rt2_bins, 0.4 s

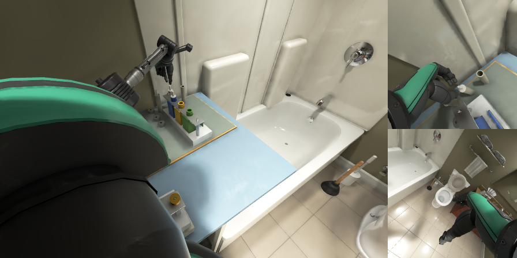R 424 -420 512, 0 0 -100, 100 0 0, 96, tips 15 -12 123, 21 106 124, 4 106 125, -13 107 122, -28 104 102. L 463 742 183, 0 0 -100, -26 -97 0, 17, tips 15 -31 124, 24 -63 125, 6 -62 125, -10 -40 66, -22 -39 59. Base. Head 50 42. Camera 69 64 558, 46 56 -69, 76 -65 -2

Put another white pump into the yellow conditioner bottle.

0 128 128 128 128 128 128 0 128 128 128 128 128 128 128 128 128 128 128 128 128 128 128 129 130 122 127 129 126 211 128 128 128 128 128 128 128 128 128 128 128 128 128 128 128 128 128 128 128 128
